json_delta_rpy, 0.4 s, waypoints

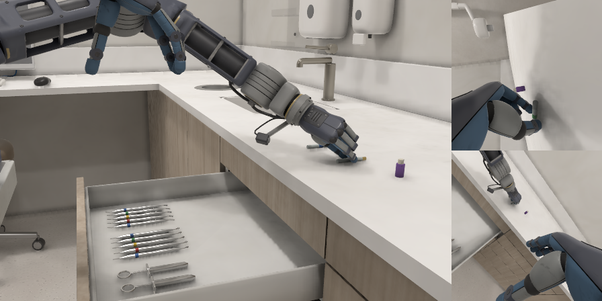R 497 -109 1008, 0 0 -100, 100 0 0, 81, tips 13 -10 103, 18 89 104, 3 90 105, -11 90 102. L 913 40 811, 70 -5 -71, -7 99 -14, 6, tips 10 -26 104, 13 -51 106, 5 -37 63, -9 -34 56. Camera 433 -660 1053, 30 91 -27, 95 -31 0

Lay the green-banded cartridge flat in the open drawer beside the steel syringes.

{"right": {"position": {"x": 0.0, "y": 0.0, "z": -0.4}}, "left": {"position": {"x": -0.5, "y": -0.5, "z": -4.7}, "rotation": {"roll": 0.0, "pitch": 0.1, "yaw": 0.0}, "grip": 0.00, "thumb": {"thumb_x": 2.5, "thumb_y": -7.3, "thumb_z": -0.1}, "index": {"index_x": 1.2, "index_y": 8.9, "index_z": -0.8}, "middle": {"middle_x": 0.0, "middle_y": 0.1, "middle_z": 0.0}, "ring": {"ring_x": 0.0, "ring_y": 0.0, "ring_z": 0.1}}}
